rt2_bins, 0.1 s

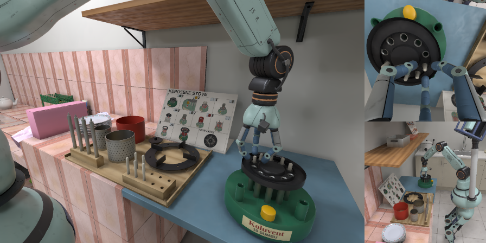R 441 -341 161, 0 0 -100, 38 92 0, 33, tips 0 -27 148, 20 12 146, -20 12 146. Base. Camera -50 -365 406, 83 45 -32, 48 -88 1

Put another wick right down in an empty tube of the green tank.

0 127 130 134 128 128 128 198 128 130 127 128 128 128 128 128 128 128 128 128
